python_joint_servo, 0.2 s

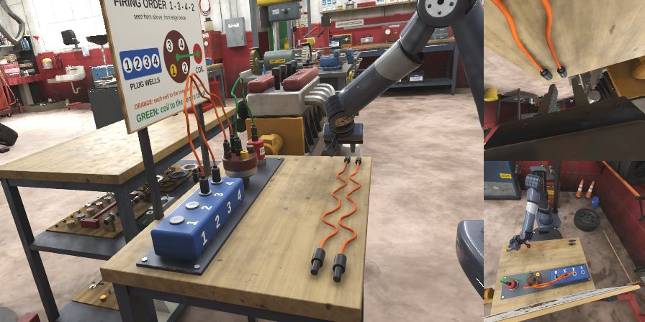R joints 33 35 94 -60 50 -72, 386 -389 858, -14 -69 -71, 98 -19 0, 30. Torso joints 377. Camera 488 740 1221, 20 -93 -32, -98 -17 -10
arm.servo_j([0.582, 0.604, 1.640, -1.039, 0.865, -1.262])
arm.gripper.move(0.030)
torso.move(0.377)

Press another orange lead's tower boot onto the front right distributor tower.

arm.servo_j([0.623, 0.667, 1.629, -1.095, 0.811, -1.219])
